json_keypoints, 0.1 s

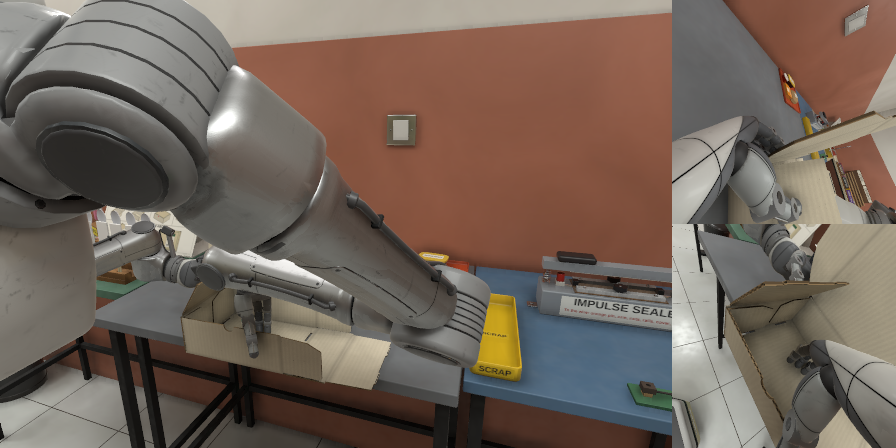R 472 -35 830, -24 -14 -96, 84 46 -28, 104, tips 7 -25 126, 25 124 127, 6 125 126, -11 120 127. L 587 81 895, -44 -90 5, -81 42 40, 67, tips 12 -11 134, 24 -93 136, 6 -96 135, -11 -99 131. Base. Camera -113 -439 1265, 90 35 -28, 36 -93 -2
{"right": {"points": [500.7, -18.1, 945.4, 420.1, -63.4, 847.1, 524.1, -6.0, 813.0], "thumb": [7.0, -24.6, 126.0], "index": [24.8, 124.4, 127.5], "middle": [5.8, 125.1, 126.2], "ring": [-11.2, 120.3, 127.2]}, "left": {"points": [640.0, 188.4, 889.1, 551.9, 99.2, 912.8, 622.7, 62.4, 878.2], "thumb": [12.1, -11.0, 133.6], "index": [24.3, -92.7, 135.5], "middle": [6.3, -95.6, 135.2], "ring": [-11.3, -99.2, 130.8]}, "base": [0.0, 0.0, 0.000]}

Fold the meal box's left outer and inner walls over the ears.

{"right": {"points": [503.2, -18.0, 938.6, 419.6, -64.4, 843.4, 522.6, -7.4, 805.4], "thumb": [7.0, -25.4, 125.6], "index": [24.8, 124.7, 127.3], "middle": [6.0, 125.3, 126.9], "ring": [-11.3, 120.3, 127.2]}, "left": {"points": [633.7, 176.8, 880.7, 547.9, 85.5, 903.6, 619.4, 50.6, 871.6], "thumb": [12.2, -12.6, 134.2], "index": [24.3, -93.4, 136.0], "middle": [6.2, -94.8, 135.2], "ring": [-11.4, -97.7, 131.0]}, "base": [-0.1, 0.1, 0.000]}
